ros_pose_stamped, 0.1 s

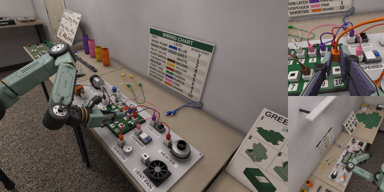R 630 -296 971, 90 -5 -44, -10 -99 -8, 15. Base. Camera 341 -770 1450, 56 60 -57, 74 -67 3
pose: {position: {x: 0.6303, y: -0.2960, z: 0.9709}, orientation: {x: -0.847, y: 0.061, z: -0.529, w: 0.008}}
gripper: {position: 0.0152}
base: {forward: 0.0000, left: 0.0000, turn_left: 0.000}

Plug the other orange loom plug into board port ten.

pose: {position: {x: 0.6273, y: -0.2950, z: 0.9549}, orientation: {x: -0.843, y: 0.020, z: -0.538, w: -0.017}}
gripper: {position: 0.0002}
base: {forward: 0.0000, left: -0.0001, turn_left: 0.000}
